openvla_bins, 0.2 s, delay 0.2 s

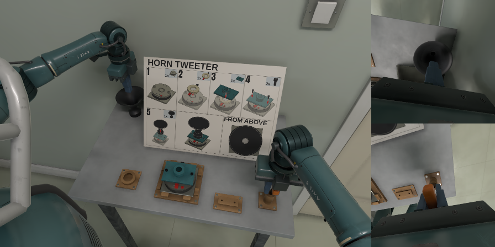R 230 176 685, 5 67 74, 98 11 -16, 15. L -202 -124 909, 4 66 75, 28 -73 63, 0. Base. Camera 709, -5 -67 -74

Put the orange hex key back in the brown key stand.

128 128 128 128 127 127 70 128 128 128 128 128 128 1 128 128 128
